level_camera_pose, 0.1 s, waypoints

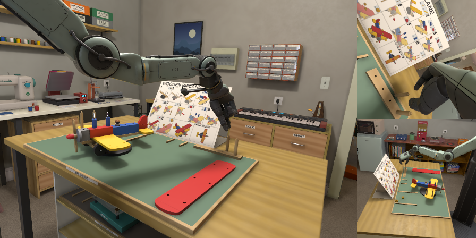R 199 206 852, 37 91 -16, 40 0 92, 13, tips 19 34 149, 21 79 150, 8 52 90, -14 48 80. Base. Camera 332, 1 22 98, 100 -5 0
R550551463537591484540500592013t500500500i500500500m500500500r500500500 B500500500

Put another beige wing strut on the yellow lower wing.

R552554464537591484540500592013t500499500 B501500500
